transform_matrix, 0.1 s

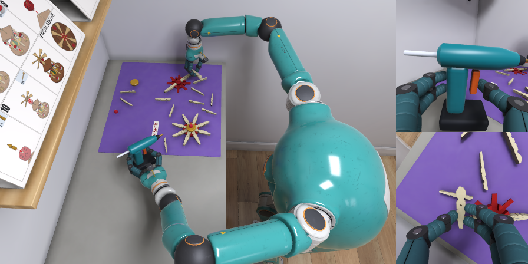R 531 -481 58, 1 0 -100, 58 81 0, 8, tips 0 -15 146, 12 12 147, -12 9 147. L 630 27 116, 67 -74 -8, -74 -67 -2, 46, tips 0 33 146, 12 -31 147, -12 -31 147. Base. Camera 311 537 1067, 11 -56 -82, -98 -19 -1
right matrix: -0.812 0.584 0.006 0.531 0.584 0.812 -0.001 -0.481 -0.006 0.003 -1.000 0.058; gripper: 0.008; thumb: 0.000 -0.015 0.146; index: 0.012 0.012 0.147; middle: -0.012 0.009 0.147
left matrix: 0.045 -0.739 0.672 0.630 -0.072 -0.673 -0.736 0.027 0.996 -0.015 -0.083 0.116; gripper: 0.046; thumb: 0.000 0.033 0.146; index: 0.012 -0.031 0.147; middle: -0.012 -0.031 0.147
base: 0.000 0.000 0.000

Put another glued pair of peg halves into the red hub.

right matrix: -0.512 0.859 0.013 0.577 0.859 0.512 -0.012 -0.504 -0.017 0.005 -1.000 0.054; gripper: 0.001; thumb: 0.000 -0.005 0.142; index: 0.012 0.004 0.144; middle: -0.012 0.004 0.145
left matrix: 0.045 -0.740 0.672 0.630 -0.071 -0.673 -0.736 0.028 0.997 -0.015 -0.082 0.116; gripper: 0.031; thumb: 0.000 0.027 0.145; index: 0.012 -0.027 0.146; middle: -0.012 -0.027 0.147
